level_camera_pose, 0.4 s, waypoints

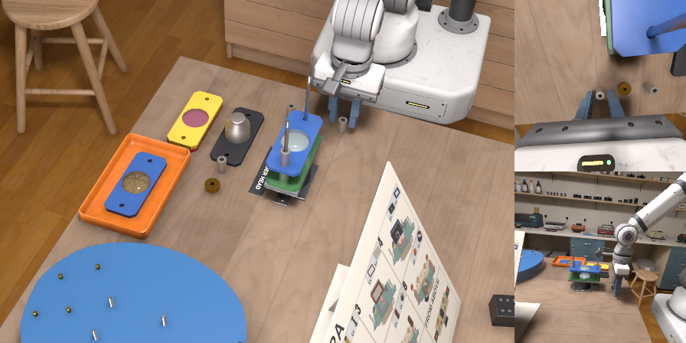R 167 974 948, 0 100 0, -93 0 36, 26. Camera 1011, 1 76 64, 100 -2 0
R542743487500600500407500536026

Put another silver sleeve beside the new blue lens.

R542746487500600500407500536026
